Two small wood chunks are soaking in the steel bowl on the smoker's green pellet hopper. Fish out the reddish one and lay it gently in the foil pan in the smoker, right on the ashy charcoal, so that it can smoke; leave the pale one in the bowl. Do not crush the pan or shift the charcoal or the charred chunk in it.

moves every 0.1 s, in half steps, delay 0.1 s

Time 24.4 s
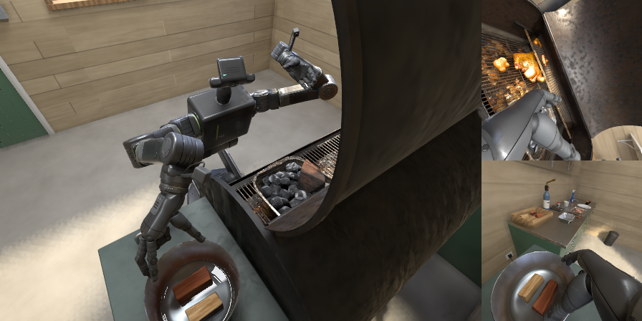C545 R466627301529588464427497432096t515488623i523606624m506606625r490540566l479539560e423627384 L554600460471488405411468531096t515512623i521394624m504394625r487393622l472396602e604645521

R504512496506500504500
R510526492512500510500
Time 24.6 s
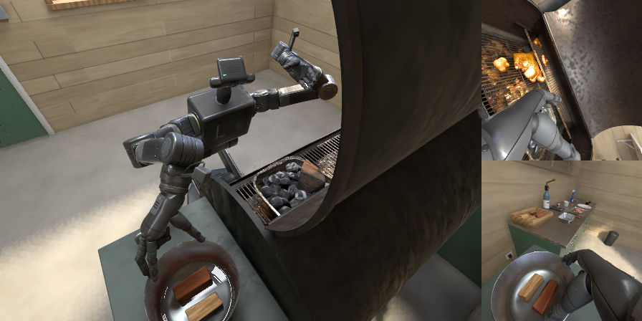C545 R466627301529589465427497432096t515488623i523606624m506606625r490540566l479539560e424627384 L554600460471488405411468531096t515512623i521394624m504394625r487393622l472396602e604645521

R516544486518500516500
R518552484520500520500
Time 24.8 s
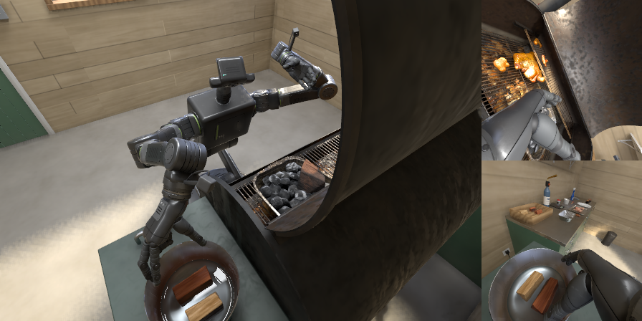C545 R468632300524592470427497432096t515488623i523606624m506606625r490540566l479539560e429627384 L554600460471488405411468531096t515512623i521394624m504394625r487393622l472396602e604645521

R518562484522500522500
R516564486522500522500
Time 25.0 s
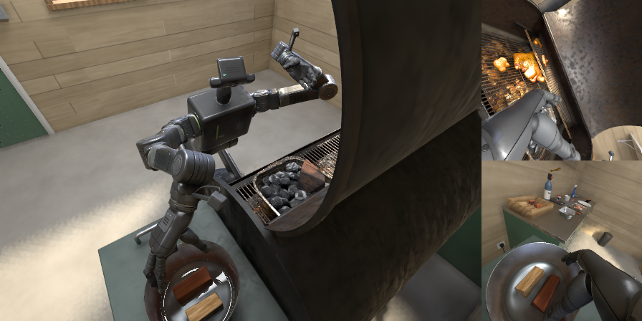C545 R469638298517596478427497432096t515488623i523606624m506606625r490540566l479539560e437628384 L554600460471488405411468531096t515512623i521394624m504394625r487393622l472396602e604645521

R510556490516502516500
R504546496510502512500
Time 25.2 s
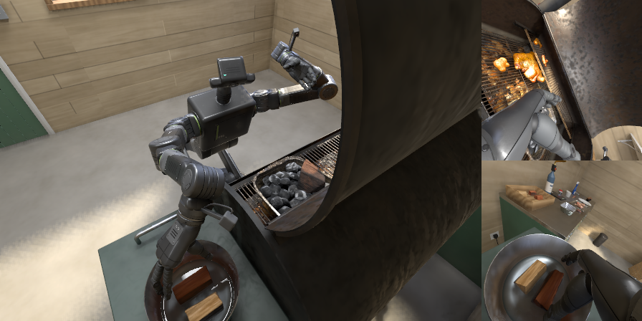C545 R471646297510598485427497432096t515488623i523606624m506606625r490540566l479539560e445630384 L554600460471488405411467531096t515512623i521394624m504394625r487393622l472396602e604645521

R498538500508500508500
R498532502506500506500
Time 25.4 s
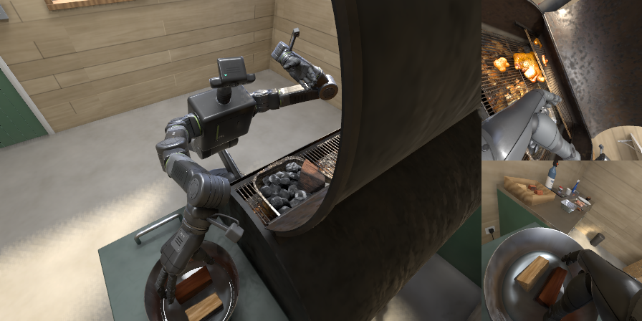C545 R470650297507599488427497432096t515488623i523606624m506606625r490540566l479539560e447631383 L554600460471488405411468531096t515512623i521394624m504394625r487393622l472396602e604645521

R500528502504500504500
R500524502504500504500
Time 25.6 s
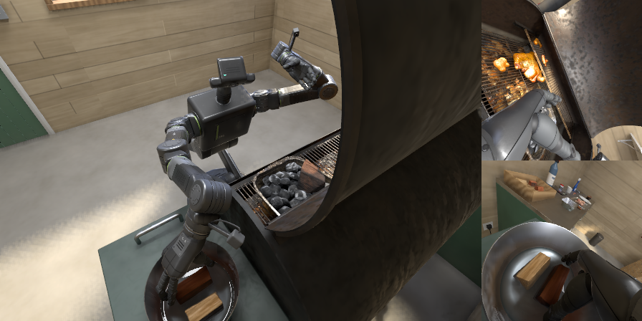C545 R471652297506599489427497432096t515488623i523606624m506606625r490540566l479539560e447633383 L554600460471488405411468531096t515512623i521394624m504394625r487393622l472396602e604645521

R498516502
R498504502
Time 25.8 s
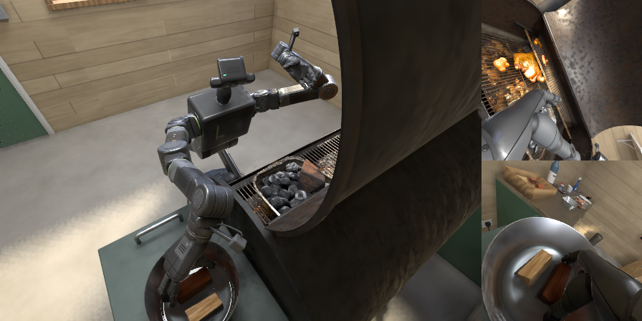C545 R471654297505599491427497432096t515488623i523606624m506606625r490540566l479539560e447634383 L554600460471488405411468531096t515512623i521394624m504394625r487393622l472396602e604645521

hold
hold
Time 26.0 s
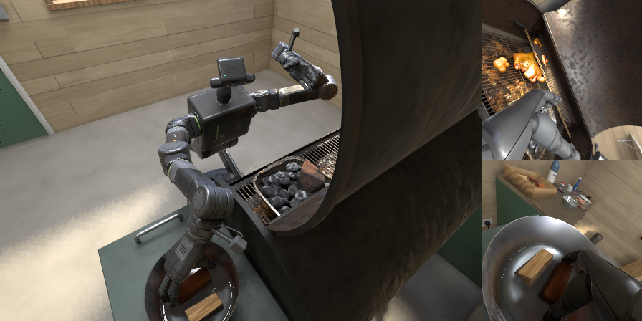C545 R471654297505599491427497432096t515488623i523606624m506606625r490540566l479539560e447634382 L554600460471488405411468531096t515512623i521394624m504394625r487393622l472396602e604645521

hold
hold
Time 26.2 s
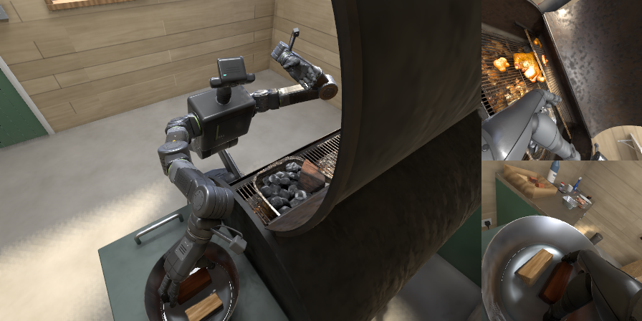C545 R471654297505599491427497432096t515488623i523606624m506606625r490540566l479539560e447634382 L554600460471488405411468531096t515512623i521394624m504394625r487393622l472396602e604645521

hold
R496498504
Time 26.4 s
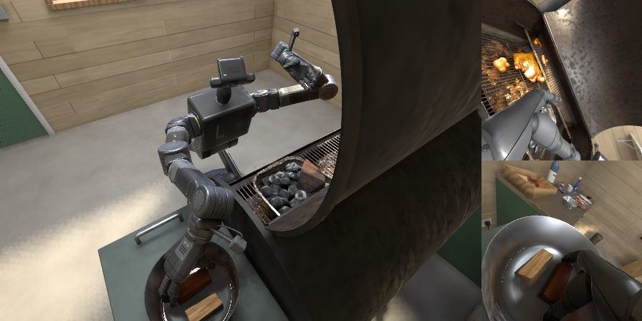C545 R471654297505599491427497432096t515488623i523606624m506606625r490540566l479539560e447634382 L554600460471488405411468531096t515512623i521394624m504394625r487393622l472396602e604645521

hold
hold
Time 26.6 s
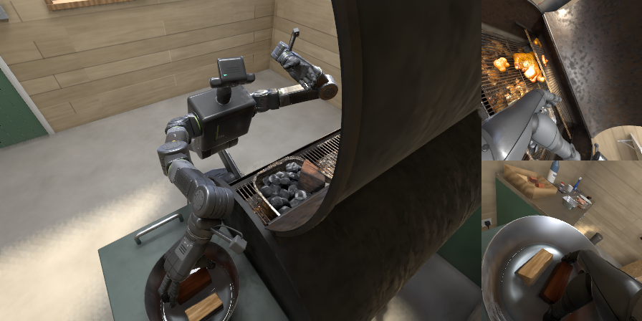C545 R470654297505599491427497432096t515488623i523606624m506606625r490540566l479539560e446634382 L554600460471488405411468531096t515512623i521394624m504394625r487393622l472396602e604645521

hold
Rt500503501i500494501m500497500
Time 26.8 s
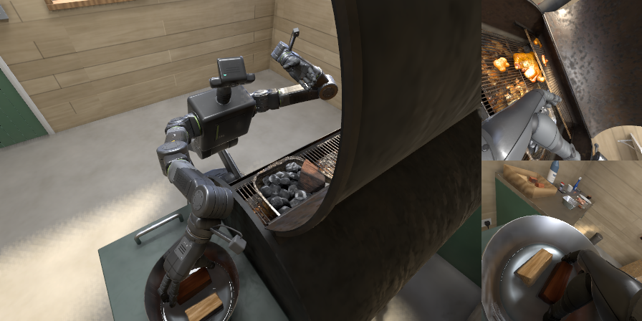C545 R470654297505599491427497432096t515488623i523605624m506606625r490540566l479539560e446634382 L554600460471488405411468531096t515512623i521394624m504394625r487393622l472396602e604645521

Rt500508501i500488501m500492500
Rt500509501i500492501m500488500
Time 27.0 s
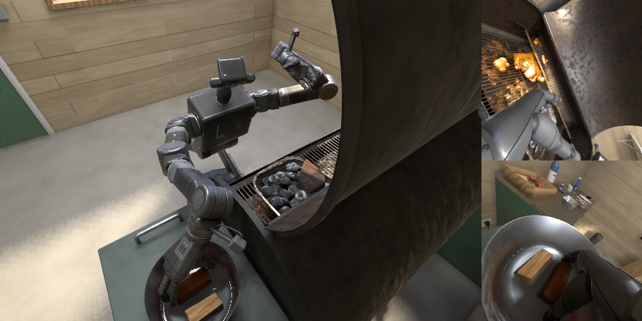C545 R470654297505599491427497432093t515492624i523598625m506601625r490540566l479539560e446634382 L554600460471488405411468531096t515512623i521394624m504394625r487393622l472396602e604645521

Rt500498500i500501501m500488500
Rt500506501i500496500m500499500
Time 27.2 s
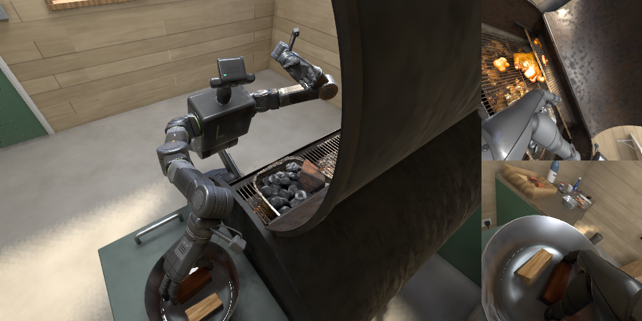C545 R470654297505599491427497432094t515490623i523600626m506596625r490540566l479539560e446634382 L554600460471488405411468531096t515512623i521394624m504394625r487393622l472396602e604645521

Rt500514502i500491500m500497500r500500498l500501498
Rt500523503i500488500m500495500r500500497l501500497
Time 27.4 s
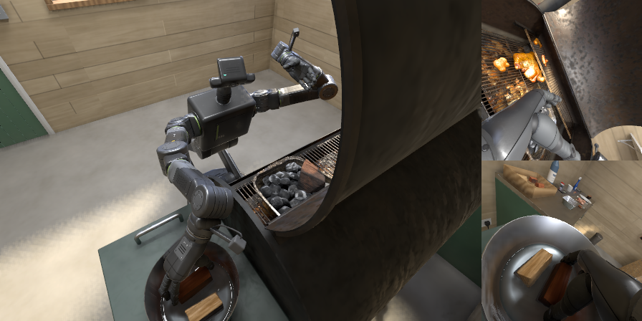C545 R470654297505599491427497432088t515494624i523596625m506597625r490540565l479539559e446634382 L554600460471488405411468531096t515512623i521394624m504394625r487393622l472396602e604645521

Rt500521502i500489501m500492500l501500497
Rt501521501m500491500r500500497l501500497
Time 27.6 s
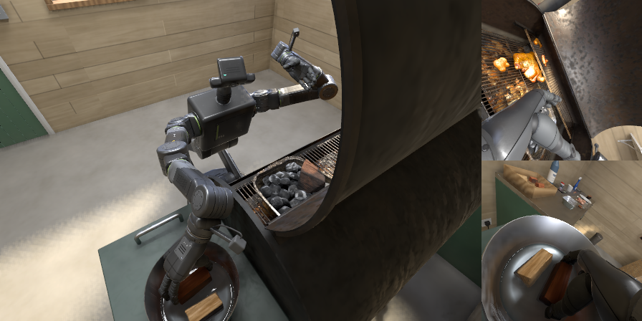C545 R470654297505599491427497432087t515496624i524597625m506597625r491540563l479539557e446634382 L554600460471488405411468531096t515512623i521394624m504394625r487393622l472396602e604645521

Rr500500497
Rl500500498
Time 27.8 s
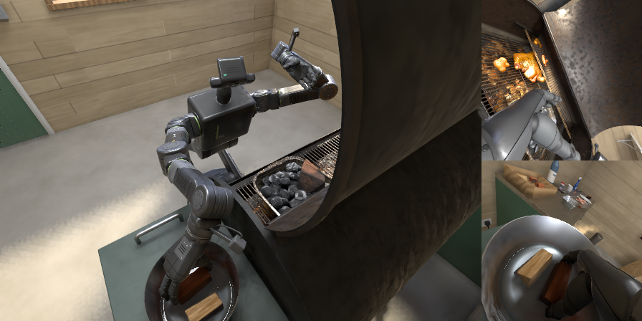C545 R470654297505599491427497432086t515497624i524598625m506597625r491540562l479539556e446634382 L554600460471488405411468531096t515512623i521394624m504394625r487393622l472396602e604645521

Ri499487501r499500497l500500498
hold
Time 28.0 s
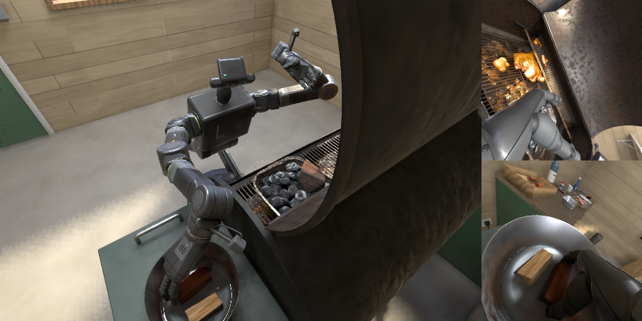C545 R470654297505599491427497432086t515497624i524598625m506597625r490540560l479539554e446634382 L554600460471488405411468531096t515512623i521394624m504394625r487393622l472396602e604645521

Rr500501497l500501498
R498488502498500498500
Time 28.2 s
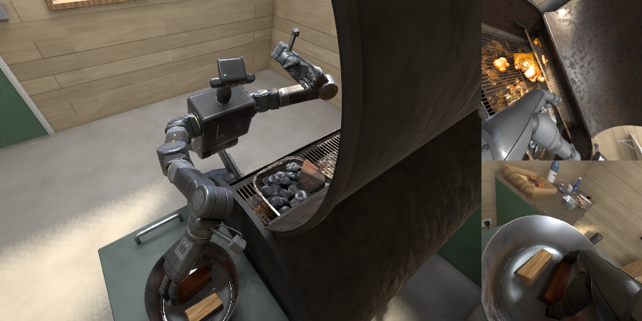C545 R470654297505599491427497432086t515497624i524598625m506597625r490540559l479540553e446634382 L554600460471488405411468531096t515512623i521394624m504394625r487393622l472396602e604645521

R498474502494500496500
R496452504490500490500r499501499l500501499
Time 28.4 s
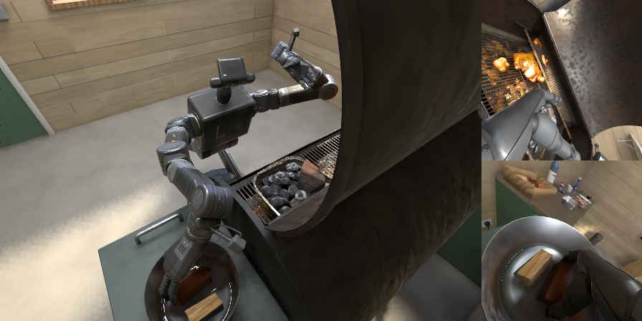C545 R471652297506599489427497432086t515497624i524598625m506597625r490541558l479540552e446633383 L554600460471488405411468531096t515512623i521394624m504394625r487393622l472396602e604645521

R494436508486500486500
R494422508482500480500
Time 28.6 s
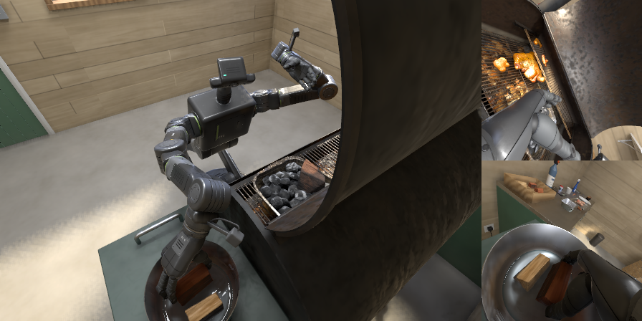C545 R470644297512598483427497432086t515497624i524598625m506597625r490541557l478541552e443630383 L554600460471488405411468531096t515512623i521394624m504394625r487393622l472396602e604645521

R494418508478498478500t500519502r500501499l500501499
R492418508476498476500
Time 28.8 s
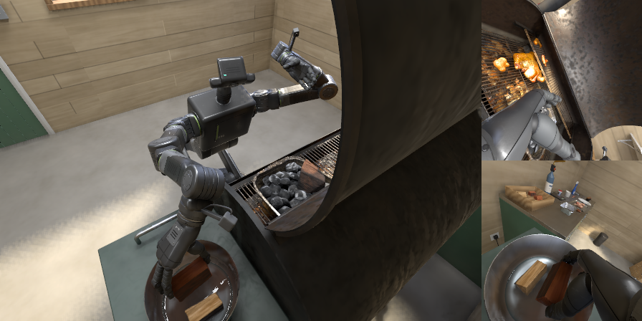C545 R470636297520595475427497432086t514496624i524597625m506597625r490542556l478542551e438628384 L554600460471488405411468531096t515512623i521394624m504394625r487393622l472396602e604645521

R492426508476500478500
R494438508478500480500
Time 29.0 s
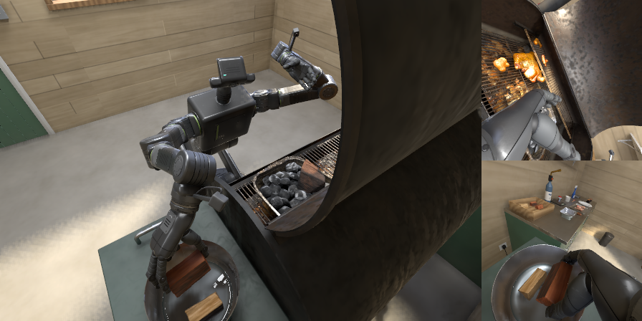C545 R470630297525592469427497432086t514496624i524597625m506597625r490542556l478542551e433626384 L554600460471488405411468531096t515512623i521394624m504394625r487393622l472396602e604645521

R496450506482498482500
R496464506488498486500
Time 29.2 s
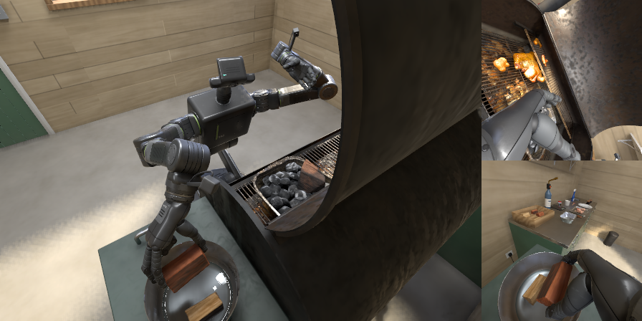C545 R470624298532587462427497432086t514496624i524597625m506597625r490542556l478542551e429625385 L554600460471488405411468531096t515512623i521394624m504394625r487393622l472396602e604645521

R496480504494500494500
hold
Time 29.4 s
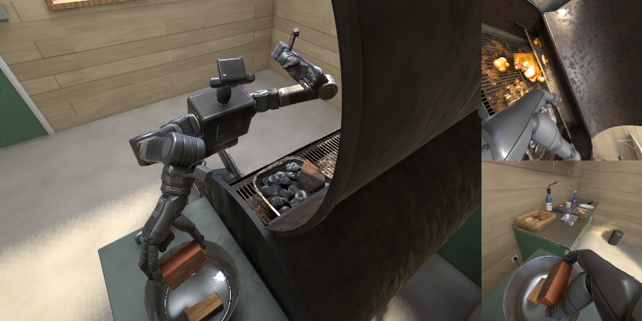C545 R469623298534586461427498432086t514496624i524597625m506597625r490542556l478542551e428625385 L554600460471488405411468531096t515512623i521394624m504394625r487393622l472396602e604645521

hold
Rt502520502r500501500
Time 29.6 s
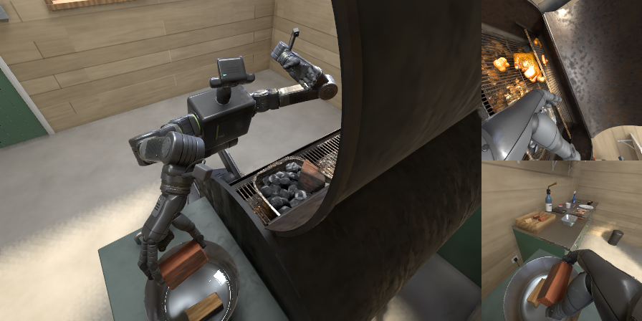C545 R469623298533586461427497432086t514496624i524597625m506597625r490542556l478542551e428625385 L554600460471488405411468531096t515512623i521394624m504394625r487393622l472396602e604645521

hold
R498496504
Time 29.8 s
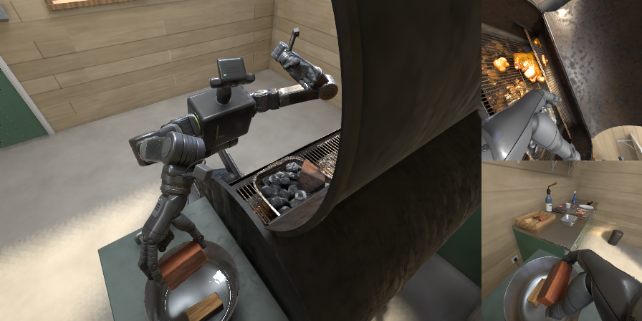C545 R469623298533586461427497432086t514496624i524597625m506597625r490543556l478542551e428625385 L554600460471488405411468531096t515512623i521394624m504394625r487393622l472396602e604645521

R496484522496496494500
R494468548492492488500
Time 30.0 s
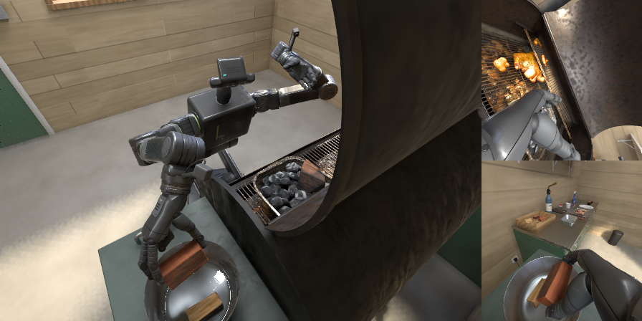C545 R470622299534585460427497431086t514496624i524597625m506597625r490543556l478542551e426625385 L554600460471488405411468531096t515512623i521394624m504394625r487393622l472396602e604645521

R489452576488488484500
R489442592486486480500
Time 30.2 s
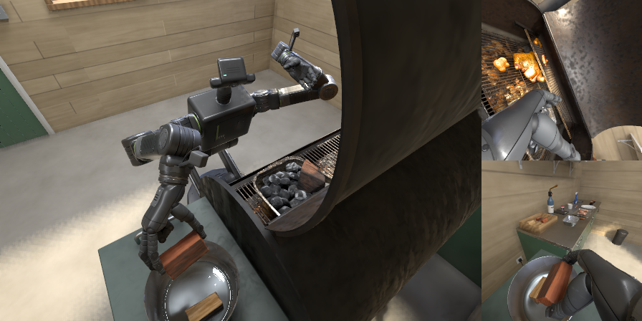C545 R469616308542580458431498428086t514496624i524597625m506597625r490543556l478542551e418625386 L554600460471488405411468531096t515512623i521394624m504394625r487393622l472396602e604645521

R495438600484484478500
R503440604486482478500
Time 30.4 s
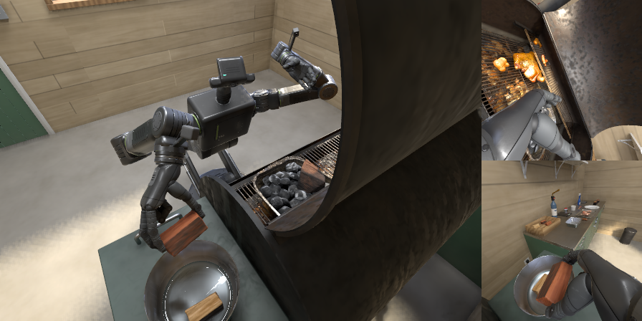C545 R468611315549575456434499425086t514496624i524597625m506597625r490543556l478542551e409626388 L553600460471488405411468531096t515512623i521394624m504394625r487393622l472396602e604645521

R519446604488480478500
R531450604488478480500
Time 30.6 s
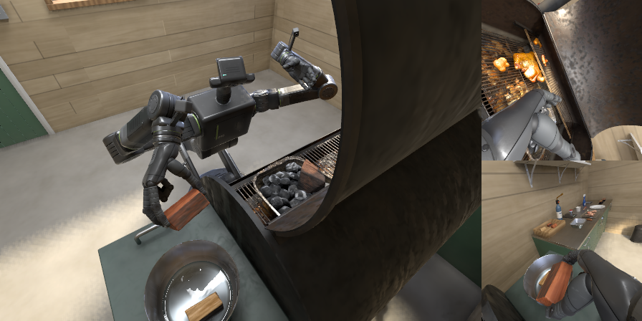C545 R471605328559568456440500420086t514496624i524597625m506597625r490543556l478542551e405627389 L553600460471488405411468531096t515512623i521394624m504394625r487393622l472396602e604645521

R549460600490476482500
R563468594492474484500
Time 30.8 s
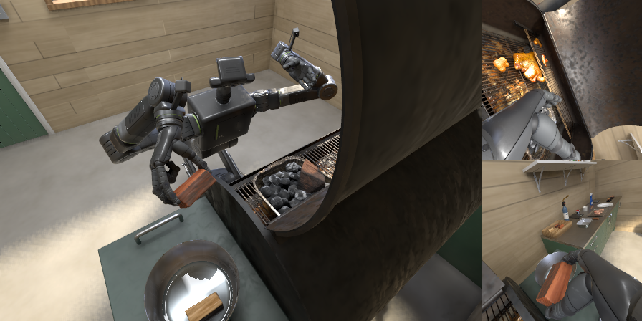C545 R475602336565563457445500417086t514496624i524597625m506597625r490543556l478542551e403627390 L554600460471488405411468531096t515512623i521394624m504394625r487393622l472396602e604645521

R579480585494474488500
R589490577496476492500
